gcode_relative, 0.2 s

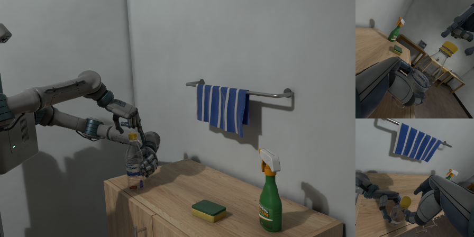R 560 2 237, 2 28 -96, 100 4 3, 28, tips 15 15 122, 16 80 123, 6 36 87, -8 31 78, -18 32 70. L 560 26 92, -52 -82 -23, -85 53 -1, 56, tips 16 -15 122, 21 -88 123, 4 -83 124, -13 -84 120, -28 -84 106. Camera 946 -1312 561, -16 97 -21, 99 15 -5

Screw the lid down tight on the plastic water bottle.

T1 G91 G1 X3.0 Y-2.5 Z0.4 A-1.3 B1.0 C6.0 S28.4
T2 G91 G1 X0.0 Y0.0 Z0.0 A0.0 B0.0 C0.0 S40.4
